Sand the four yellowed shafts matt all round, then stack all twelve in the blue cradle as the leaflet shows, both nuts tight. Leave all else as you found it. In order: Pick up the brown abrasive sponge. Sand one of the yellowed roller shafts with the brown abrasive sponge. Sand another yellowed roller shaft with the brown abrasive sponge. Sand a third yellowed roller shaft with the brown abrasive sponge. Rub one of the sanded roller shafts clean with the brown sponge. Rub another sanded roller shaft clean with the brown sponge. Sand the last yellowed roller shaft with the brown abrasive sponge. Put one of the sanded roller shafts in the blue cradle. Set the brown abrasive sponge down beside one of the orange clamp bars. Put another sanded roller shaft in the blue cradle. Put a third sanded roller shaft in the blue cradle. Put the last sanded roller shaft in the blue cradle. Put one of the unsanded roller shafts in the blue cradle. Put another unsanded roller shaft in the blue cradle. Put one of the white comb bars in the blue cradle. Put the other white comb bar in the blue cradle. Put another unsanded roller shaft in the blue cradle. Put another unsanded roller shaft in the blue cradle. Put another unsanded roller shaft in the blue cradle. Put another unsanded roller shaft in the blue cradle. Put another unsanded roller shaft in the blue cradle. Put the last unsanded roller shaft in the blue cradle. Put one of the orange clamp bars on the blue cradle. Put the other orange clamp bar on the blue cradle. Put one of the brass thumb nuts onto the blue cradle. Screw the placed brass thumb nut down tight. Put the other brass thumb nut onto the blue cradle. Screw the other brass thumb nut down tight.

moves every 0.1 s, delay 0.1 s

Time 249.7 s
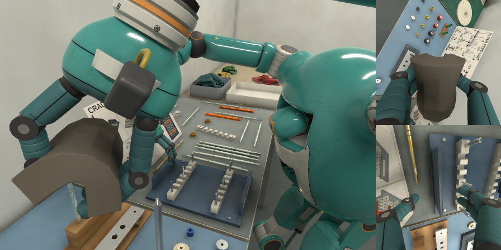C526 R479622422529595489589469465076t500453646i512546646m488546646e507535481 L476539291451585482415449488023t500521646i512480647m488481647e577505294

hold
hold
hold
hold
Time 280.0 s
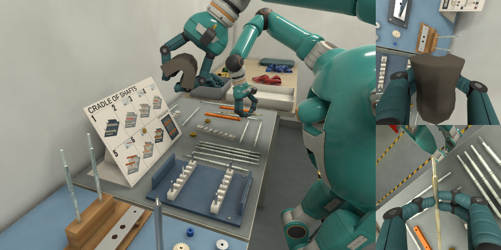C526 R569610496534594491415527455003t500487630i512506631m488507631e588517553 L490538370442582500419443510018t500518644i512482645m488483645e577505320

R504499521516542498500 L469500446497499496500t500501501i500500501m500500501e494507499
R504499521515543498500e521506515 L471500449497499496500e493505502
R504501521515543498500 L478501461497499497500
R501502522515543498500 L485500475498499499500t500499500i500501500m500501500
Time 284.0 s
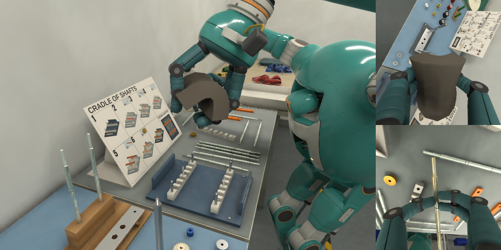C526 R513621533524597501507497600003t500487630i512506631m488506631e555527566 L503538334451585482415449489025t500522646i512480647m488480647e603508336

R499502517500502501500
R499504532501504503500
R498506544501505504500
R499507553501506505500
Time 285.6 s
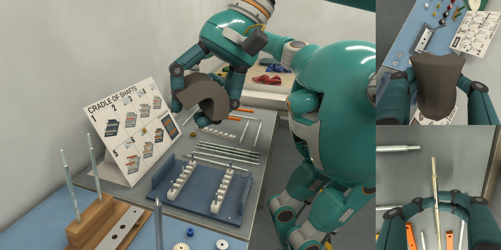C526 R508630600500600500536500593003t500487630i512506631m488506631e573536584 L503538334451585482415449489025t500522646i512480647m488480647e603508336

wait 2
R498504500
R496510500
R493515501
R493518502
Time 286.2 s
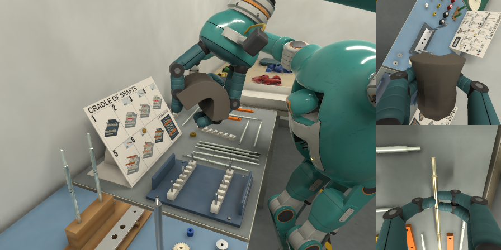C526 R507633600500600500536500593003t500487630i512506631m488506631e570538582 L503538334451585482415449489025t500522646i512480647m488480647e603508336

R495516501e489508493
R498511500
R499506500
R501505500
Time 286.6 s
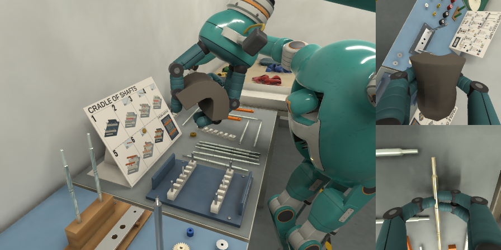C526 R505639600500600500536500593003t500487630i512506631m488506631e566542580 L503538334451585482415449489025t500522646i512480647m488480647e603508336

hold
R500500500
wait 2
Rt500515490i500489493m500487490
Rt500505497i500496498m500495497
Rt500499500i500501500m500501500
Rt500498500i500502500m500502500
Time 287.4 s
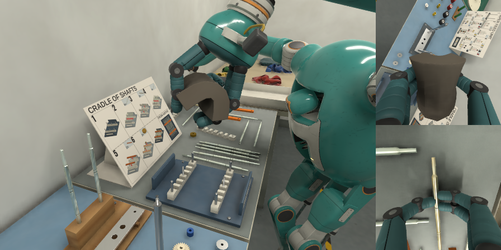C526 R505640600500600500536500593003t500486630i512506631m488506631e566542580 L503538334451585482415449489025t500522646i512480647m488480647e603508336

R500500500t500497500i500504500m500504500
Rt500493500i500510500m500510500
Rt500496500
Ri500507500m500507500
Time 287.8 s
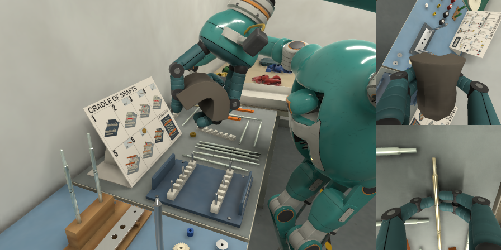C526 R505640600500600500536500593013t500482630i512512631m488512631e566542580 L503538334451585482415449489025t500522646i512480647m488480647e603508336

hold
Rt500501500
hold
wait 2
R500494500i500501500m500501500
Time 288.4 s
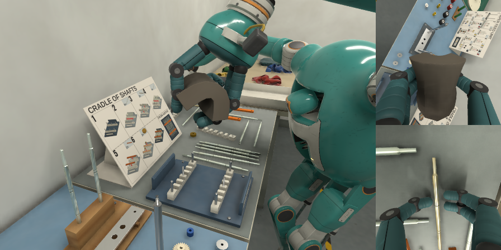C526 R505640600500600500536500593019t500481630i512517631m488517631e566542580 L503538334451585482415449489025t500522646i512480647m488480647e603508336

R500488499501499500500
R499483496501493500500
R497482492500485500500
R493487485500472499500
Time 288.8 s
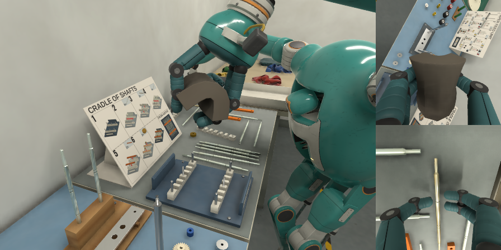C526 R505635599500600501529499596019t500482630i512518631m488518631e568538581 L503538334451585482415449489025t500522646i512480647m488480647e603508336

R491494479500461499500
R490498475500455499500e494498496
R489497476500453499500e493499495
R488497475500453499500e494500495
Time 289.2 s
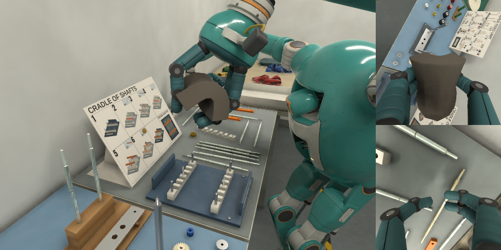C526 R501632590500600500471500596019t500482630i512518631m488518631e566537580 L503538334451585482415449489025t500522646i512480647m488480647e603508336

R489498475500453499500e493499494
R489498474500453499500
R489497476500453499500
R490498475500453499500
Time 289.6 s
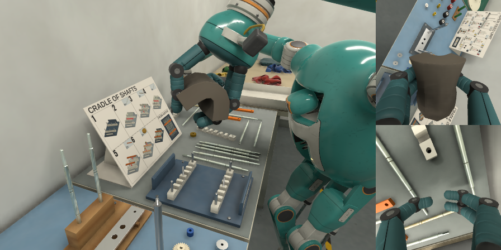C526 R497630579500600500415500553019t500482630i512518631m488518631e563538577 L503538334451585482415449489025t500522646i512480647m488480647e603508336

R489498475500453500500
R489497475500453499500e491501492
R489497475501453499500e489499490
R489497475501453500500e490500491
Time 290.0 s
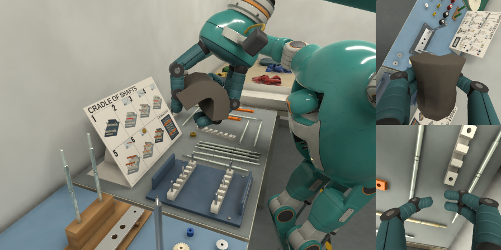C526 R492629568500600500401500485019t500482630i512518631m488518631e559538574 L503538334451585482415449489025t500522646i512480647m488480647e603508336

R489498475500453499500e490504491
R489497475500453499500e490502490
R490498475500453499500
R489497476500454500500
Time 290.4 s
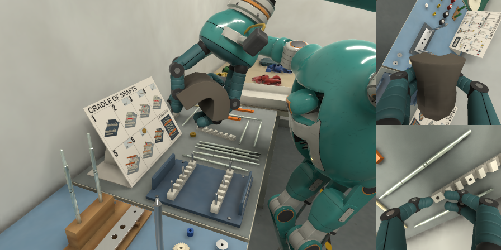C526 R488628557500600500435500424019t500482630i512518631m488518631e555540570 L503538334451585482415449489025t500522646i512480647m488480647e603508336

R490498479501458500500
R493499483501468500500
R495499489500479500500
R498499495500490499500
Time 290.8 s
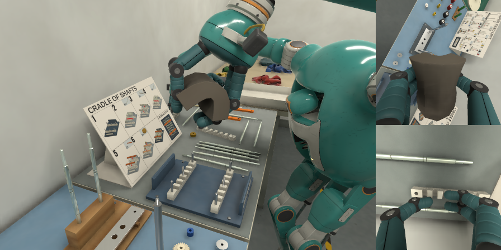C526 R484627549500600500485500401019t500482630i512518631m488518631e552541567 L503538334451585482415449489025t500522646i512480647m488480647e603508336

hold
R500500500500500500500
hold
B499500499
B494499490
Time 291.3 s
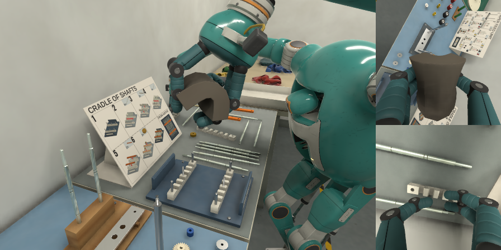C526 R484627548500600500490500401019t500482630i512518631m488518631e552541567 L503538334451585482415449489025t500522646i512480647m488480647e603508336

B485498473
B475497455
B468496444
B465496440
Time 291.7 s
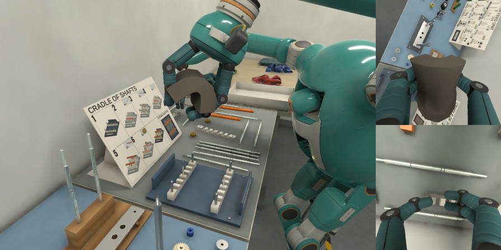C526 R500627565500600501480501402019t500482630i512518631m488518631e574541579 L498539350450585487414449498025t500522646i512480647m488480647e598508343

B467496443
B473497454
B483498470
hold
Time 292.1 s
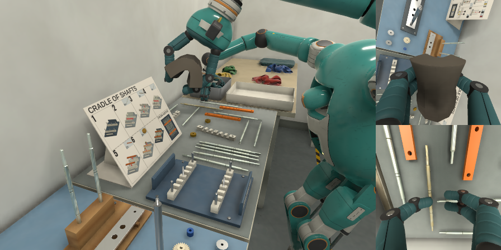C526 R532627588500600500465500406019t500482630i512518631m488518631e603541590 L497538377448585495415449511025t500522646i512480647m488480647e593508353

hold
hold
hold
hold
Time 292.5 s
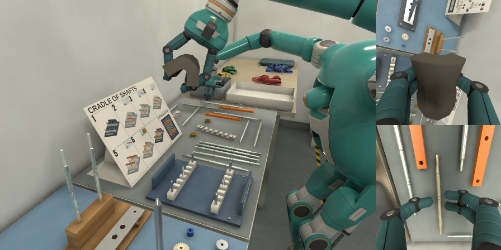C526 R532627589500600500465500406019t500482630i512518631m488518631e603542590 L495539377448585495415449512025t500522646i512480647m488480647e593508353

hold
hold
hold
hold
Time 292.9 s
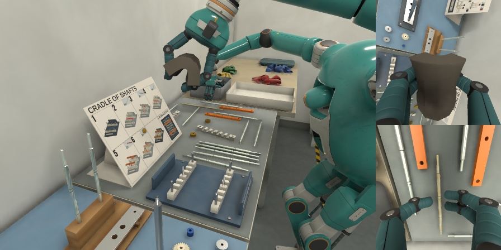C526 R533627589500600500464500407019t500482630i512518631m488518631e603541590 L496538378448585495415449512025t500522646i512480647m488480647e593508353

hold
R501505500
R501511499
R501519499
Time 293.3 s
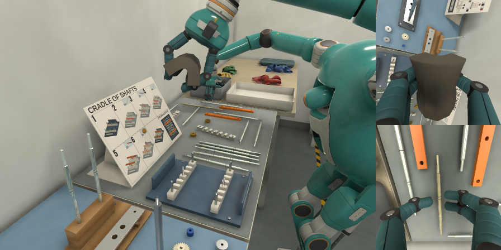C526 R533628589500600500464500407019t500482630i512518631m488518631e603542590 L496538378448585496415449512025t500522646i512480647m488480647e593508353

R502525499
R503526499
R502523499
R500516499
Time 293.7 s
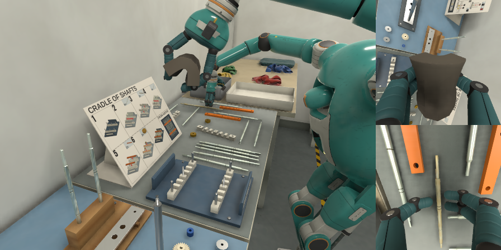C526 R534639588500600500464500407019t500482630i512518631m488518631e601548589 L496538378448585495415449512025t500522646i512480647m488480647e593508353

R500511500
hold
Rt500499500
hold
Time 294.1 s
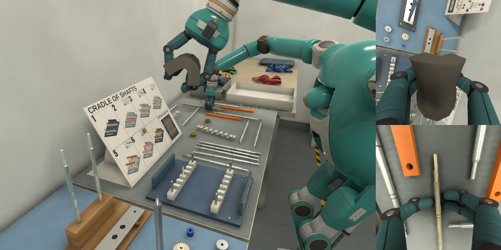C526 R534642588500600500464500407019t500481630i512517630m488518631e601549589 L496538377448585496415449512025t500522646i512480647m488480647e593508353

Rt500505500i500495500m500495500
hold
Rm500495500
R501502501t500504500i500495500m500495500
Ri500496500m500495500
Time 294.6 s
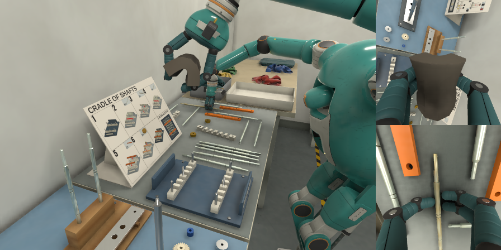C526 R534642588500600500464500407010t500486630i512513630m488513630e601549589 L496538378448585495415449512025t500522646i512480647m488480647e593508353

Rt500503500i500496500m500495500
Rt500499500i500501500m500501500
Rt500506495i500495497m500495497
Rt500513491i500490494m500490494
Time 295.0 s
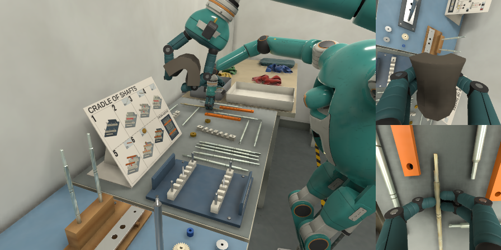C526 R534642588500600500464500407007t500487630i512511630m488511630e601549589 L496538378448585496415449512025t500522646i512480647m488480647e593508353

Rt500517487i500486491m500485491
Rt500516489i500487492
Ri500486493m500485492
Rt500516489i500486493
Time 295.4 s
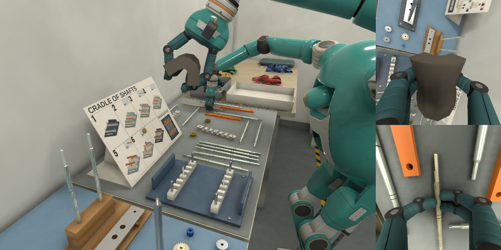C526 R534642588500600500464500407003t500489628i512509629m488509629e601549589 L496538378448585496415449512025t500522646i512480647m488480647e593508353

hold
Ri500486492
R500500500
R500497500
R500489500 L502503503500500499500
R500479500 L505507509500500497500
R500471496500498501500e508482504 L510515519500500493500
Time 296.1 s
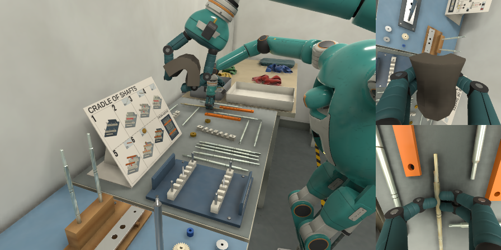C526 R534639588501600500464500407003t500489628i512509629m488509630e602547589 L496539379449586495414450512025t500522646i512480647m488480647e593508353

R500466491500495502500e509477504 L515525532500500488500
R501469478500487505500 L519532540500499485500
R503477460501476508500 L521534544500499484500
R504483446503468511500 L522535545500500483500
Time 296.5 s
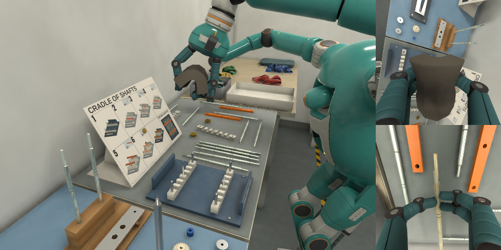C526 R535626581495600500478499402003t500489628i512509629m488509630e607538592 L503551393465594495407466511025t500522646i512480647m488480647e587507360

R505487439504464512500 L522536544500500483500
R505488435506462513500e503490500 L521537544500499482500e478503528
R505489435508462513500e496491496 L521536544501499483500e478503530
R506489434510462513500m500485490e489494492 L522536545501500483500e476509531
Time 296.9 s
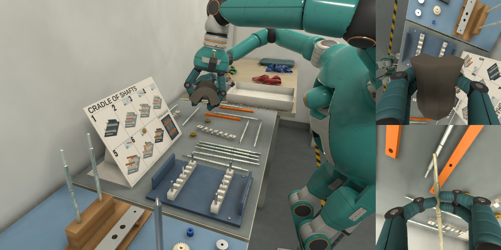C526 R537620555475597501532509406003t500489628i512509629m488509630e609534592 L513567413490599495401491510025t500522646i512480647m488480647e577509371

R506489435512463513500e483496488 L522536545500500483500
R506489435514464513500e476498483 L521537544500499483500
R505489435516465513500e469498476 L521536545501499483500
R506490437517466512500 L521536543501500484500
